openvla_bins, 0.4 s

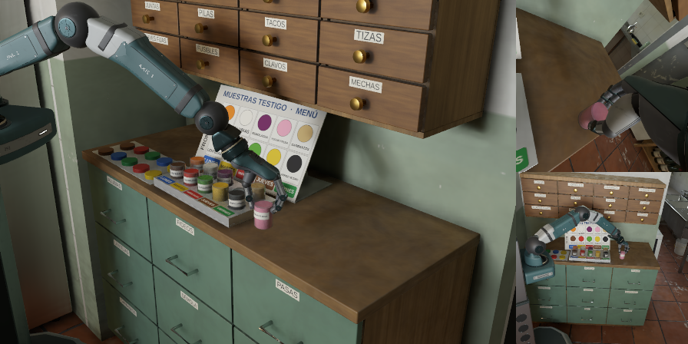R 12 76 1285, 0 92 38, 97 9 -22, 36, tips 15 22 124, 21 74 125, 3 74 125. Base. Camera 1500, 0 -92 -38

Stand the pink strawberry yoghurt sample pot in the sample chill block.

108 75 175 128 107 120 58 127 121 131 128 132 130 128 130 129 128 128 128
